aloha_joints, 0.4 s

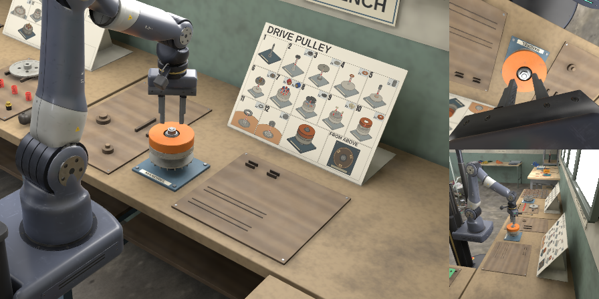R joints 1 16 102 0 62 139, 415 -12 143, 0 0 -100, -64 76 0, 34. Torso joints 447. Base. Camera -681 -969 1000, 68 49 -54, 61 -79 5
[0.024, 0.288, 1.783, -0.001, 1.074, 2.418, 0.31, 0.447, 0.000, 0.000, 0.000]

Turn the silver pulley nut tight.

[0.025, 0.212, 1.686, -0.001, 1.249, 2.417, 0.31, 0.447, 0.000, 0.000, 0.000]
